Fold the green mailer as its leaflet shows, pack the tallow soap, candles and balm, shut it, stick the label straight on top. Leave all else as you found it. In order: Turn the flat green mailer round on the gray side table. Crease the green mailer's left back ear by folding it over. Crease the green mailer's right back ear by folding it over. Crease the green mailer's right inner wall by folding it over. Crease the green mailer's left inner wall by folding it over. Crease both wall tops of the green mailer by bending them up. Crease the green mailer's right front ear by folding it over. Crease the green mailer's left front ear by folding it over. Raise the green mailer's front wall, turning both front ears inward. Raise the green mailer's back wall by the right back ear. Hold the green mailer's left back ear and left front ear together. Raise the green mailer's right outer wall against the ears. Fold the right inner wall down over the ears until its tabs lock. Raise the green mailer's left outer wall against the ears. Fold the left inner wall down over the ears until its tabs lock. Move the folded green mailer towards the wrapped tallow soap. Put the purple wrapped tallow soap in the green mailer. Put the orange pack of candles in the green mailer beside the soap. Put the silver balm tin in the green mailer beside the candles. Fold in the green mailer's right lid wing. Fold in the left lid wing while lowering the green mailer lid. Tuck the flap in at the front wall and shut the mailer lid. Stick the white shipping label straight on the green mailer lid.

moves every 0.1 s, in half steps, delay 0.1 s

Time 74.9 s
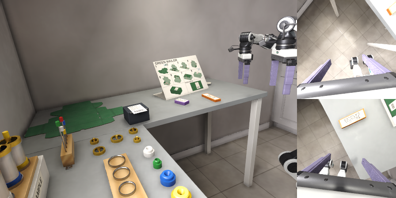C519 R649582541501600500523500597128e710527583 L642569448500600500523500597128e687516389

hold
R500496500 L500496500
R500488500e500488500 L500488500e500488500
R500476500e500476500 L500476500e500476500
R500466500e500466500 L500466500e500466500
R500458500e500460500 L500458500e500460500
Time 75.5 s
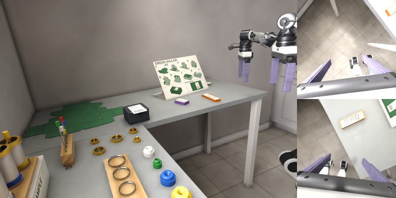C519 R649578541501600500523500597128e710524583 L642565448500600500523500597128e687513389

R500448500e500454498 L500450500e500456502
R500450500e500456498 L500450500e500456502
R500458500e500458500 L500456500e500458500
R500462500e500458500 L500460500e500458500
R500460500e500458500 L500462500e500458500
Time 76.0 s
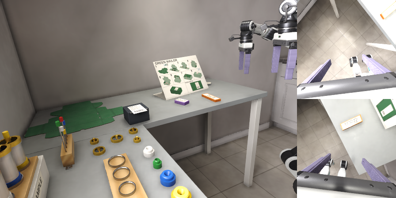C519 R649565541500600500523500597128e710512583 L642552448500600500523500597128e687501389

R500458500e500458500 L500460500e500458500
R500458500e500458500 L500458500e500458500
R500460500e500460500 L500458500e500458500
R500460500e500460500 L500458500e500460500
R500460500e500460500 L500460500e500460500
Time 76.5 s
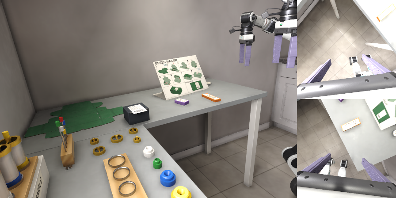C519 R649553541501600500523500597128e710501583 L642541448500600500523500597128e687490389

R500460500e500460500 L500460500e500460500
R500462500e500460500 L500462500e500460500
R500462500e500460500 L500462500e500460500
R500460500e500460500 L500462500e500460500
R500458500e500460500 L500460500e500460500
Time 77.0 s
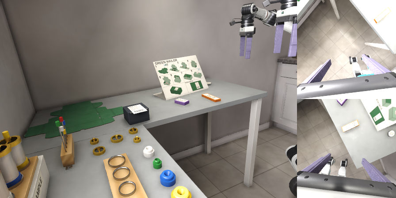C519 R649542541501600500523500597128e710490583 L642530448500600500523500597128e687479390

R500462500e500462502 L500462500e500462498
R500472500e499464504 L500470500e499464496
R500484500e499476504 L500484500e499474496
Re500490502
hold
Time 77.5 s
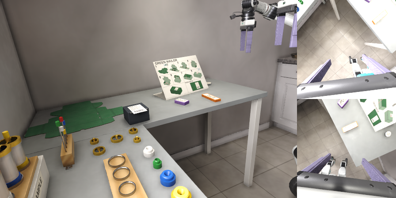C519 R649535541500600500523500597128e710480583 L642522448500600500523500597128e687469389

hold
R500498500
hold
B501500501
B504500506
B509500514
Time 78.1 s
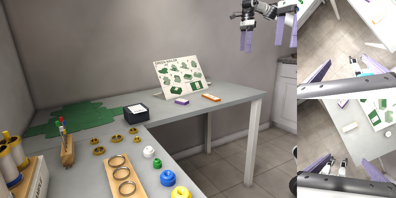C519 R649535541500600500523500597128e709480583 L642522448500600500523500597128e687469389

B516500524
B522501533
B528501541
R497500496 L499500496 B532501549
B537502556
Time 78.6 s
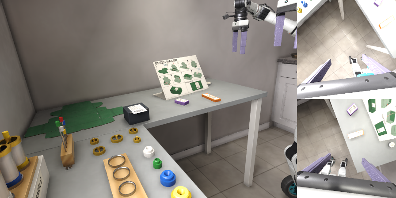C519 R628535527500600500509500600128e682480577 L635522434500600500509500600128e688469382

B541503562
B545503568
B548503572
B550503576
L500500498 B551504578
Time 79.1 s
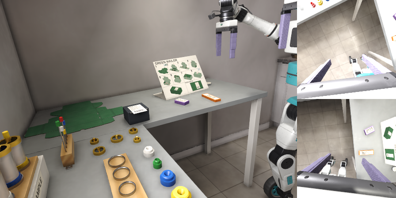C519 R599535497501600500486500599128e645480562 L627522408500600500486500599128e690469371

R500500498 B552504580
B553504581
B553504580
B552504578
B550504576
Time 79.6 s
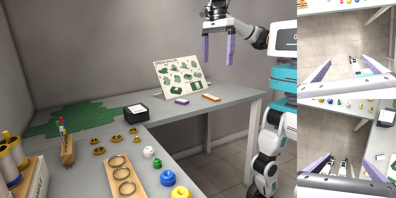C519 R573535449500600501456500590128e597480525 L627522373500600500457500590128e698469357

B547503572
B544503567
B541502562
B537502556
B532501548
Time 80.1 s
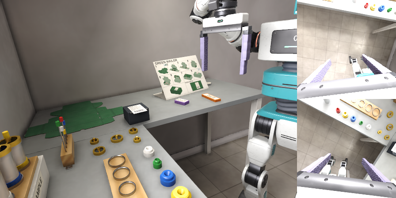C519 R563535404500600501435500576128e565480482 L634522344500600500435500576128e708469347

L500500503 B526501540
R500498503 B521501532
L500498503 B516500524
B510500515
R498500504 L499500501
